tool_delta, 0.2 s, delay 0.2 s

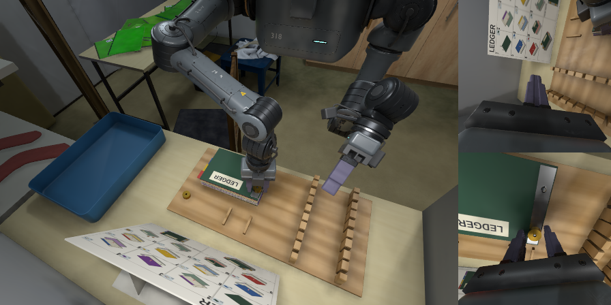R 43 635 379, 0 100 0, 100 0 -8, 39. L 185 444 257, -53 65 -54, 29 74 60, 0. Base. Camera 704, -6 77 64, 100 7 0

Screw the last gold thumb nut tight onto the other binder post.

R500496490500500496500 L500500500500500500501
